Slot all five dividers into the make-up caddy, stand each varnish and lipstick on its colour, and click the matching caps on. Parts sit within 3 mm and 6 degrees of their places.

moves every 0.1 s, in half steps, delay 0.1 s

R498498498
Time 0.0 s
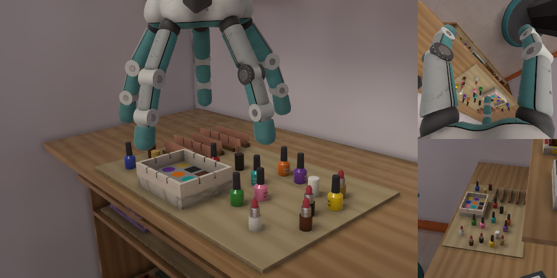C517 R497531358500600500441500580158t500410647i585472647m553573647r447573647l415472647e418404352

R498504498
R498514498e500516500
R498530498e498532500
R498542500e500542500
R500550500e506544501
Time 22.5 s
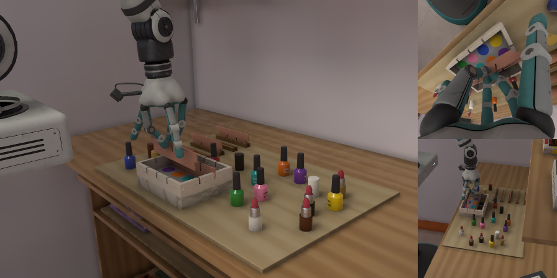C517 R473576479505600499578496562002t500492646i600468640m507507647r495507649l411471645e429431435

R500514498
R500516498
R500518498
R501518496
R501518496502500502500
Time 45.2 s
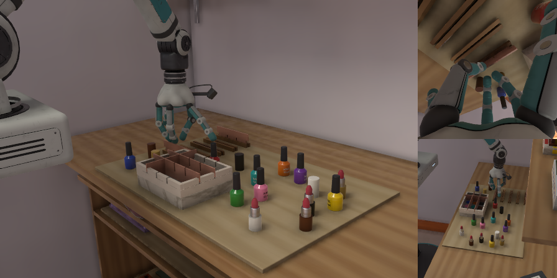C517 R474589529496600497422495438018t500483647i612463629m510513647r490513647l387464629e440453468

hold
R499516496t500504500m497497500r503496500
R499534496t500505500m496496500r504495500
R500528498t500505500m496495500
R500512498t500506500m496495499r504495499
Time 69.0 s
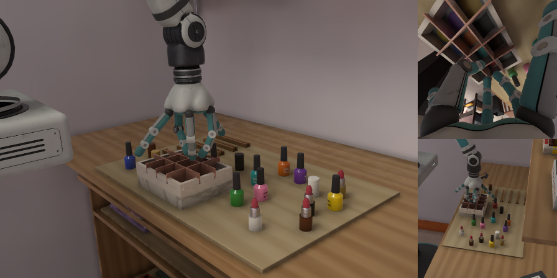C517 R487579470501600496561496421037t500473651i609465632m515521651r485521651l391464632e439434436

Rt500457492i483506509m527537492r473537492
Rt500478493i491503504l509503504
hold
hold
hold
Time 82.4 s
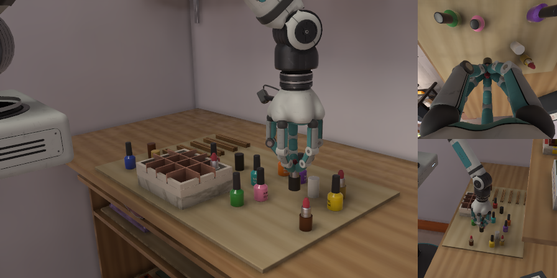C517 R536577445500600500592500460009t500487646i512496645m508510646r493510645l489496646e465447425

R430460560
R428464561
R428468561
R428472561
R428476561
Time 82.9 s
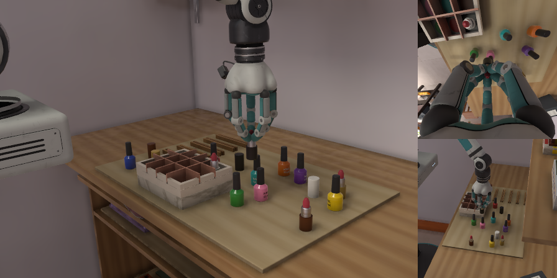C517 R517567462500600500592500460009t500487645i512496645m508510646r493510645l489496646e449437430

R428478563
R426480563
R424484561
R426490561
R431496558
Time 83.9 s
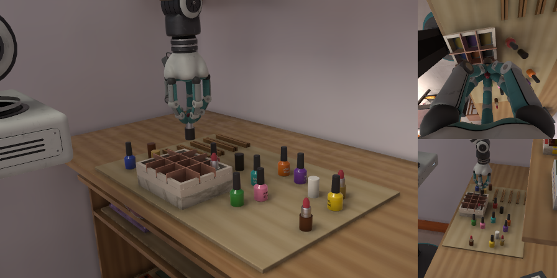C517 R485565489500600500592500460009t500487645i512496645m508510646r493510645l489496646e432432436

hold
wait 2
R501498496t500504498i495503497m495493496r503494497l507501496
R501498494
hold
hold
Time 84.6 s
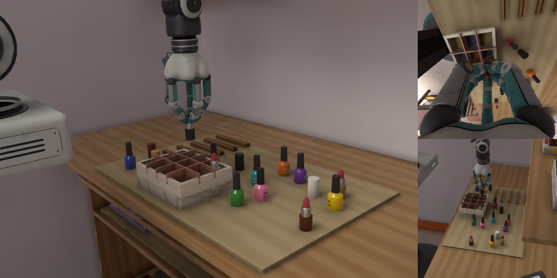C517 R485565489500600500592500460009t500487646i512496645m508510646r493510646l489496646e433432436

hold
R500512498
R500528498
R500544498
R499552496
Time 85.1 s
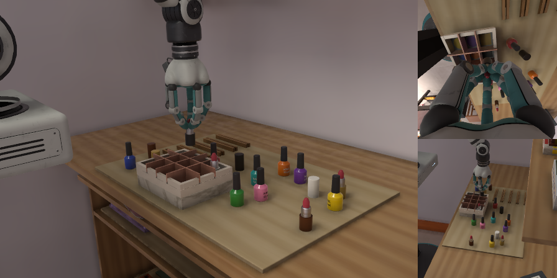C517 R485569489500600500592500460009t500487646i512496645m507510646r493509646l489495646e434433438

R499552496
R499546496
R499536496
R499526496i494502497m496493495r504496497l507503496
R500512498
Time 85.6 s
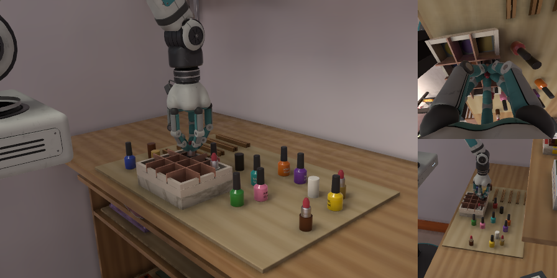C517 R485582488500600500592500460009t500487646i512496645m507510646r493509646l489495646e441438444

hold
Rt500503498i496502497m496494496r502496497l505502497
Rt500502499i497501498m497495497r501498498l504502498
Ri498501499m498496498r501498499l503501498
R500500498t500501500i499500500m499499499r501499500l501500499
Rt500500499i500501500m500501500r501500500l500500499
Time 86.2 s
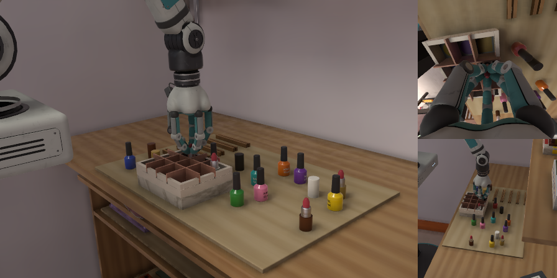C517 R485583489500600500592500460010t500487646i513496645m508510646r492510645l488496646e442439445

R499500496t500499500i501500500r500501500l499500500
R499500496m501501500
Rt500499500i501499500r499501500l499500500
Rt500497500i503499500m502502500r498503500l497499500
R500498498t500495500i504499500m502503500r497503500l496499500
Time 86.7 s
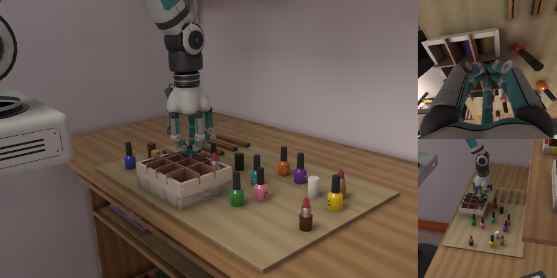C517 R485584488500600500592500460012t500486646i514495646m509511646r492511646l487495646e442439445

R502492498t500496500i503499500m502503500r498503500
R503474494m502503500r498503500l496499500
R510458484t500499501i502499501l497499501
R529454460t500499501m501502501r499502501
R548458437
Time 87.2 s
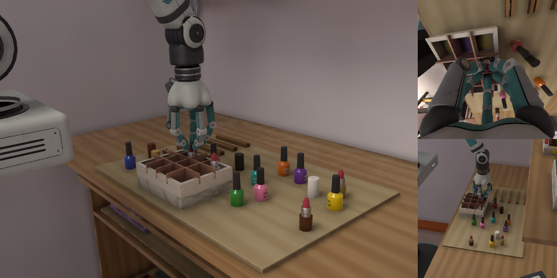C517 R486580488500600500592500460021t500481646i517494646m511514646r489514646l483494646e440437442

R560472425
R564484422
R566494420
R565500418
R563504418
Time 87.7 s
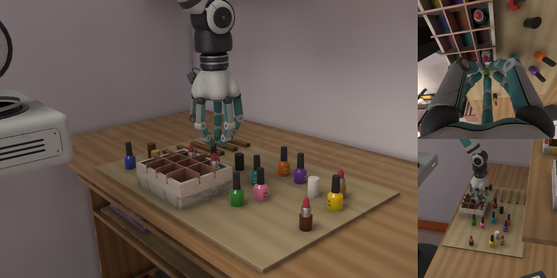C517 R501572470500600501592501460024t500480647i519494646m512516647r488516647l481494647e443435432

R564506420
R564508420
R564512420i501500500
R564514420
R562516423
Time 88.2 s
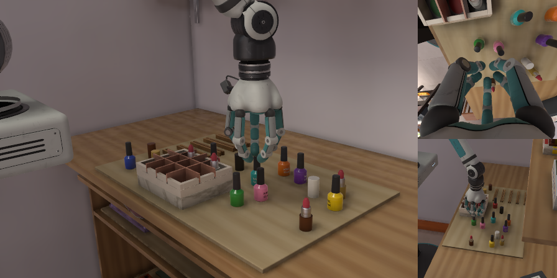C517 R519574448499600501592501460024t500480647i519494646m512516647r488516647l481494647e453439425

R560518423
R558522427
R546524441
R531522459
R515512480
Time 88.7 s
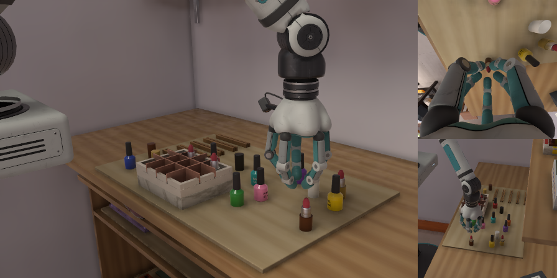C517 R538581427499600501592501460024t500480647i519494646m512516647r488516647l481494647e465447418

hold
hold
hold
hold
hold
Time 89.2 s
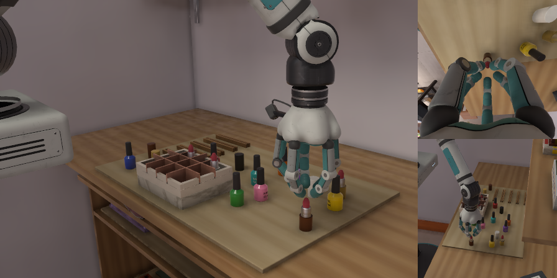C517 R540583424500600500592500460024t500480647i519494646m512516647r488516647l481494647e467449417

R498498500
R498498502
hold
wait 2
R496524499t500504500i497501500m497497500r502497500l503501500
R496548499t500505500i496501500m496496500r503495500l505502500
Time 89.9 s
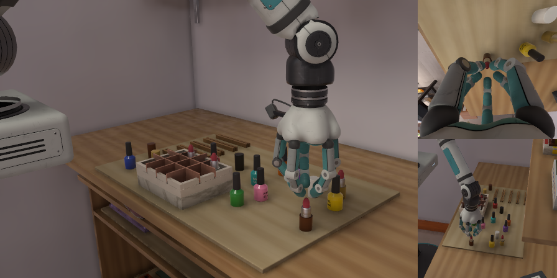C517 R540583425500600500592500460024t500480647i519494646m512516647r488516647l481494647e467449417

R498540498t500505500i496501500m496495500
R500518500t500505500i495501500m497495500r503496500l505502500
Ri495502500
Rt500502499i497501499m498497498r502497498l503501498
Rt500505497i494502496m495493495r505493495l507502496
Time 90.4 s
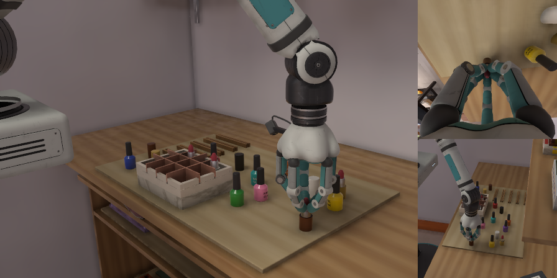C517 R540591425500600500592500460011t500487647i513496647m508511648r492511647l487496647e471453418

R496496501
R489482510500502500500l506502496
R477464523t500506497i495502497m495493495l507502496
R460454544500502500500r504494496
R446454560500504500500
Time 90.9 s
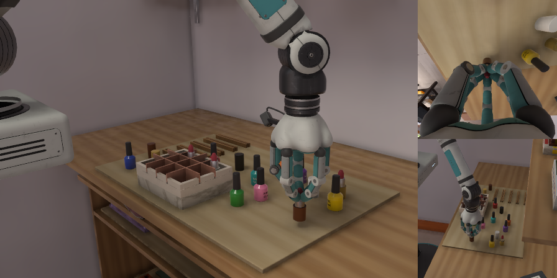C517 R537587427500600500591500459009t500487646i512496645m507510646r493510646l488496646e468450419

R439456571500504500500
R438458573500504500500
R437460571500504500500
R437460571500504502500
R436462574500504502500
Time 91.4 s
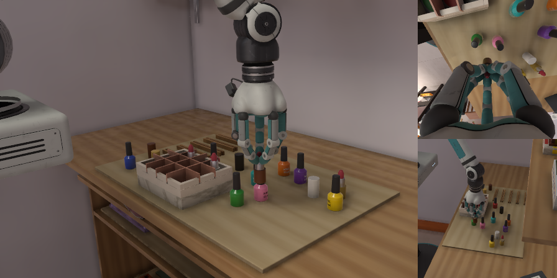C517 R519574448500600500590499456009t500487646i512496645m507510646r493510646l488496646e453439426

R436464574
R435466572502504500500
R438468573
R438472573500504502500
R439480571500504502500
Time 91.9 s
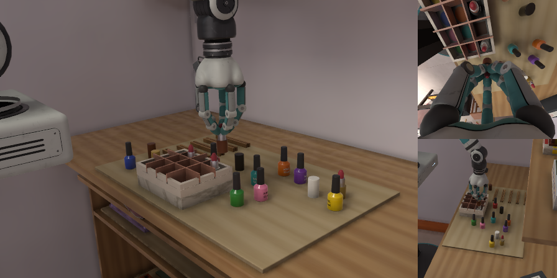C517 R503566467501600500588499453009t500487646i512496645m507510646r493510646l488496646e439433430

R449494556
R465506537502502502500
R484506516
R496500503
R499498496t500506496
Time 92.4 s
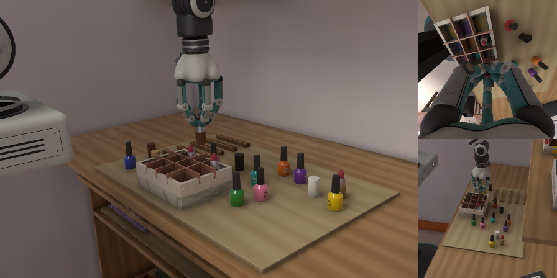C517 R492565481500600500587500451009t500487646i512496645m507509646r493510646l488496646e434432434

hold
hold
hold
hold
R501498496
hold
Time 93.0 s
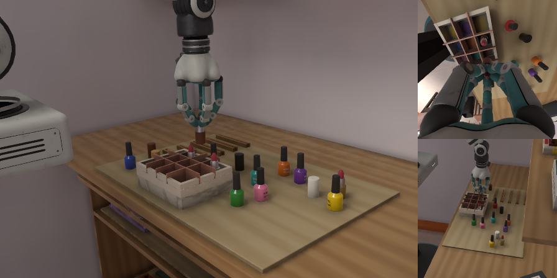C517 R492565481499600500587500451009t500487646i512496645m507509646r493510646l488496646e434432434

hold
hold
R499514496
R499530496
R499544496
R500550498
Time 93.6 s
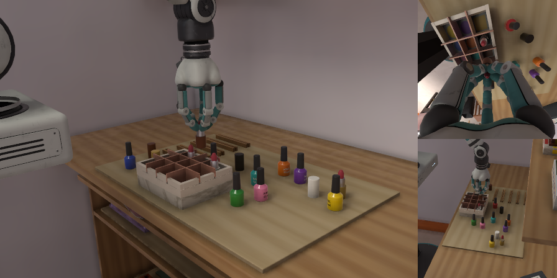C517 R492567480499600500587501451009t500487646i512496645m507509646r493510646l488496646e436433435

R500552498
R499548496
R497538496m494494495
R497526496
R500512498i496501497
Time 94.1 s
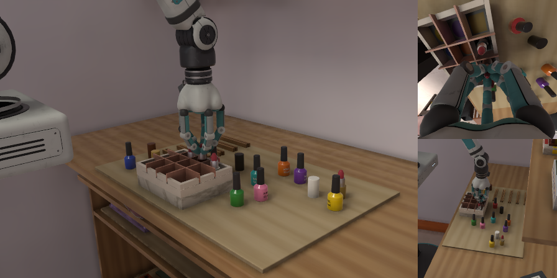C517 R492582480499600500587501451009t500487646i512496645m507510646r493510646l488496646e444438441

hold
hold
hold
R500500498t500503498i498501499m497497498r502497498l504501498
Rt500501500i500500501m500499500r500499500l501500500
R500500498t500499500i501500500m500501500r500501500l499500500
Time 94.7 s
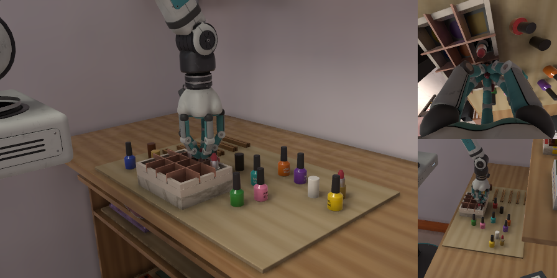C517 R492584480499600500587500451009t500487646i512496645m507510646r493510646l488496646e445439442

R499500496m500501500r499501500
Rt500499499i501500499m500501499l499500499
Rt500499500i502499500m501501500r499501500l498499500
R500498498t500495500i504498500m503504500r497504500l495498500
R500492498t500494500i503499500m503504500
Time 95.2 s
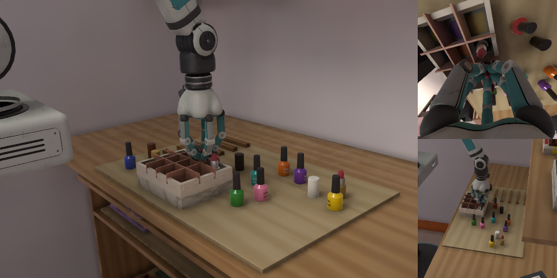C517 R492584480499600500587500451012t500486646i514495645m508511646r492511646l487495646e445439442

R503472495t500496500l497499500
R513458492i502500501m502503500r498502500l498500500
R546462481500502500500m501502501r499502501l498500501
R581476470500504500500i502500502
R598488464500504500500t500500501
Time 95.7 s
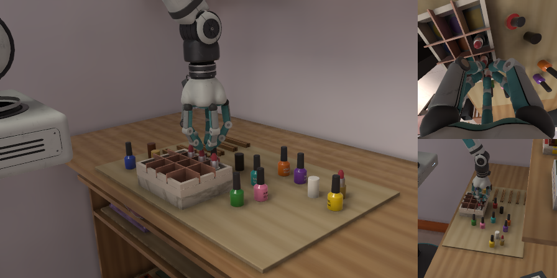C517 R497577479500600500587500450023t500480646i517494645m511515646r489515646l482494646e444437439

R602496461500504500500
R600498462500504498500i501500500
R600498462500504498500
R600498462500504498500
R600500464500504498500t500499500
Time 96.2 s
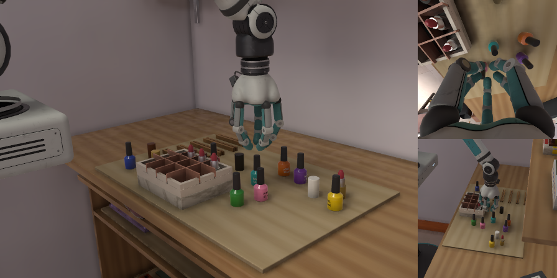C517 R522576470500600500585501447024t500480647i519494647m512516647r488516647l481494647e457444436

R600502464500504498500
R600506464500504500500
R598510464500504500500
R592516465500504498500
R571524472500504498500
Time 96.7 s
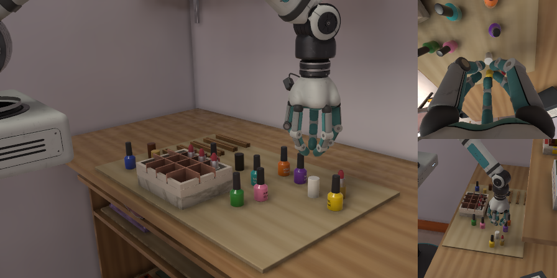C517 R553577460499600500583501444025t500479647i519494647m512516647r488516647l481494647e473458433

R546530481
R521518493
R506504497
hold
hold
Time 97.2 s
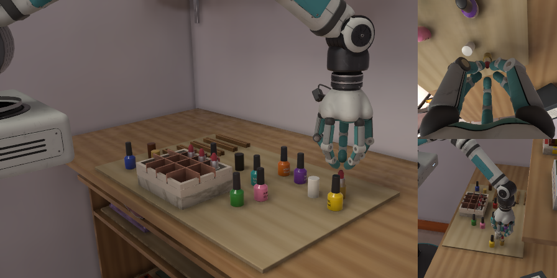C517 R565583456499600500582501442025t500479647i519494647m512516647r488516647l481494647e481468432

hold
hold
R496498501
hold
hold
R498498500
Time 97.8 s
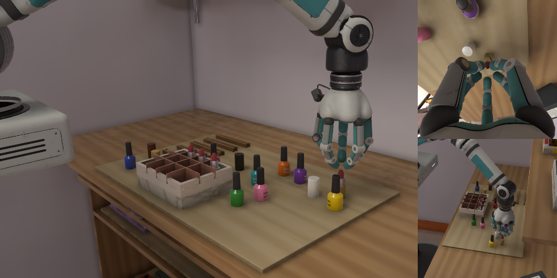C517 R565583456500600500582500442025t500479647i519494647m512516647r488516647l481494647e480467432

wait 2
R498524498t500504500i497501500m498497500r502497500l503501500
R500548498t500506500i495501500m497496500r503495500l505501500
R500540498m497495500r503495500
R500518498t500505500i495501500m497495500r503496500l505502500
R498504498t500502499i497501499m498497499r502497499l503501499
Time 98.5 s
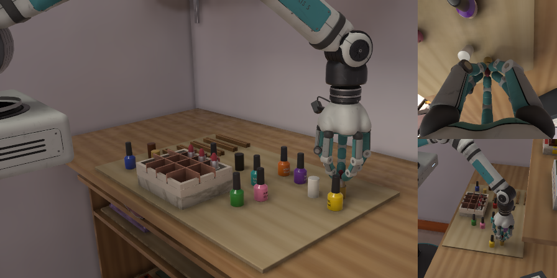C517 R565590456499600500582500442016t500484647i516495647m509513647r491513647l485495647e483471433

Rt500506497i493502496m495494496r505493496l507503496
Ri493502496m495494495r505493495l507502496
R498494500t500506497
R494472501i493502497m496494496r505494496l506502497
R487450506t500506497i493503496r505494496l507502496
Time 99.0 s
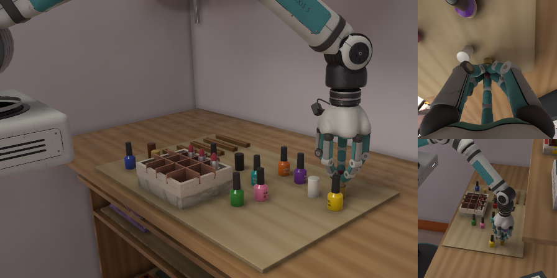C517 R565591456500600500582500442009t500487646i512496645m507510646r493510646l488496646e483472433

R464434515
R441428526
R424436537
R415450540
R411460543
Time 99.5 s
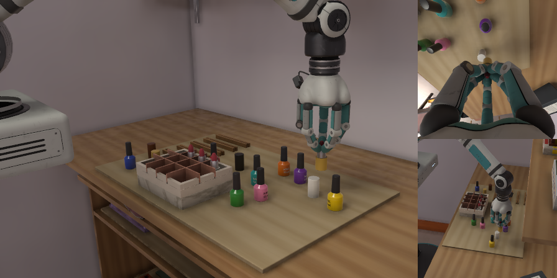C517 R553575461500600500582500442009t500487646i512496645m507510646r493510646l488496645e472456434

R409466543
R407472543
R405478544
R405482544
R405484544
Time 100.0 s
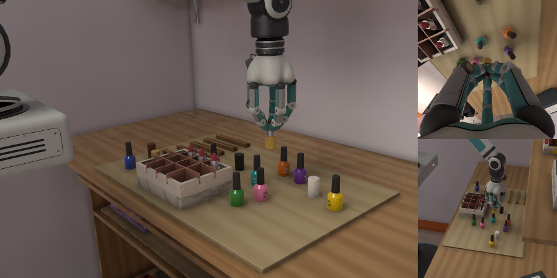C517 R528566474500600500582500442009t500487646i512496645m507510646r493510646l488496645e455443436

R405486544
R405488544
R407490543
R407492543
R405496544t500506497i493502496r504493495
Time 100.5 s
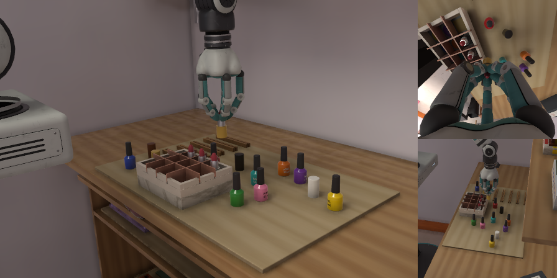C517 R504563485500600500582500442009t500487646i512496645m507510646r493510646l488496645e440435437

R409500541
R428508532
R450512521
R475508510
R492500501
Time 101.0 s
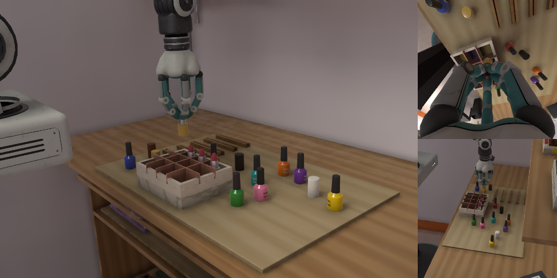C517 R480564496500600500582500442009t500487646i512496645m507510646r493510646l488496645e431433439

hold
hold
hold
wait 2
R501498496
hold
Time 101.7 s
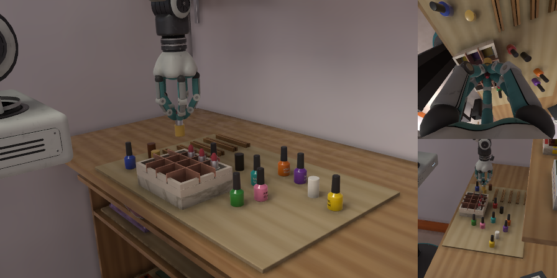C517 R479565497500600500582500442009t500487646i512496645m507510646r493510646l488496645e431433439

hold
hold
R500514498
R499530496
R499544496t500507496r504493496l506501497
R499552496
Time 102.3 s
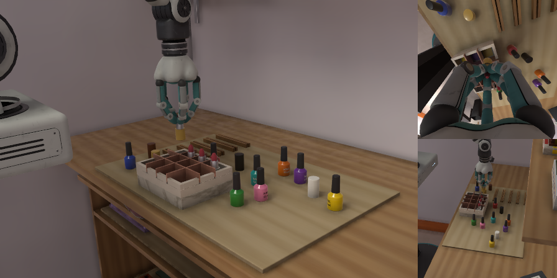C517 R479568497500600500582500442009t500487646i512496645m507510646r493510646l488496645e432434441

R499552496
R499548496
R500538498
R500526498
R499512496
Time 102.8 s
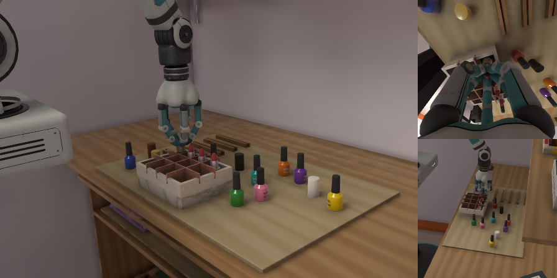C517 R479581497500600500582500442009t500488646i512496645m507510646r493510646l488496646e438439448

hold
hold
hold
R500498500t500505497i494502497m497496498r503495497l505501498
R500500500t500502499i498501499m499499499r501498499l502500499
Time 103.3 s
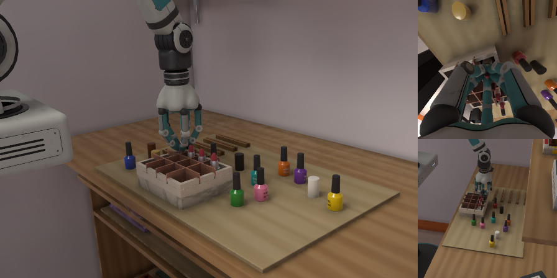C517 R479584497500600500582500442009t500488646i512496645m507510646r493510646l488496646e439440449

Rt500499500i501500500m501500500r500501500l499500500
R499500496
Rt500499500i501500500m501501500r499501500l499500500
Rt500499500i501500500l499500500
R500498498t500497500i503499500m502503500r498503500l497499500
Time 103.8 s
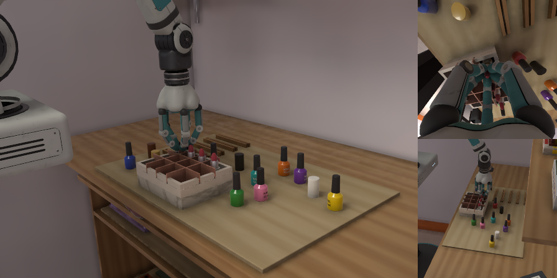C517 R479584497500600500582500442012t500486646i513496646m508511646r492511646l487496646e439440449

R500492498t500494500i506498500m503505500r496505500l495498500
R503474495
R511454492l496499501
R536444481i501499501m501502501
R564446469
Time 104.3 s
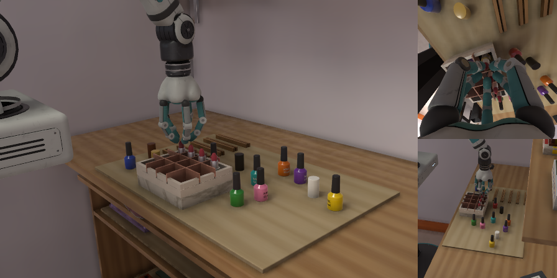C517 R481577496500600500582500442023t500480646i519494646m511516646r488516646l482494646e438438446

R584464462
R593484459
R595500456
R595510456
R591520457
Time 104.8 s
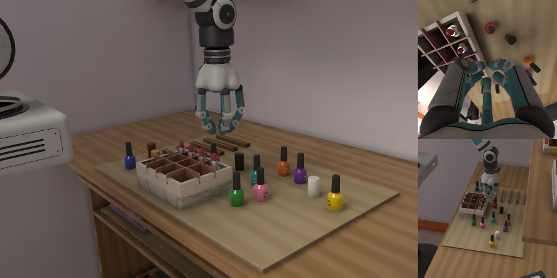C517 R505572486499600500582501442024t500480646i519493647m512517647r488516646l481494647e445439441

R583530460
R562536469
R540536480
R517520490
R503504495
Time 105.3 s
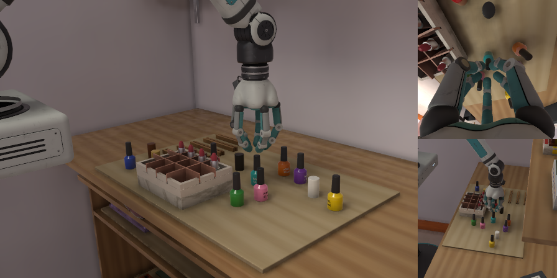C517 R523580478499600500582501442024t500480646i519493647m512517647r488516646l481494647e458447441

R498498498
hold
hold
hold
R500520498t500503500i497502500m498497500r502498500l503501500
R500538498t500504500i495502500m497495500r503497500l505501500
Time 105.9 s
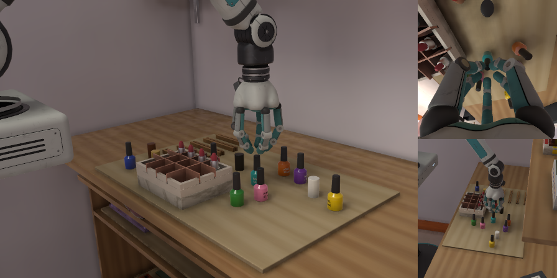C517 R523581478500600500582500442024t500480646i519493647m512517647r488516646l481494647e459448441

R500532498t500504501
R500514498t500504501i495502500m497495500r503496501l505502500
Rt500505500i496501500r503496500
Rt500502499i498501499m498498499r501499499l502501499
Rt500505496i493502495m495493494r504495495l508502495
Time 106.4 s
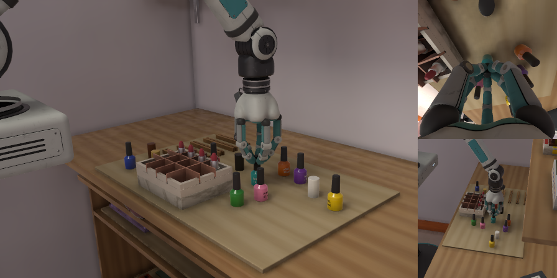C517 R523587478500600500582500442014t500485647i514496647m509512647r491513647l486495647e462451443

R498496498t500508494i488504491m492489491r506491492l513504491
R496476499i487504492r507490493l513504492
R492452497t500508495i487504492m492489492l513504492
R475432495
R454424492
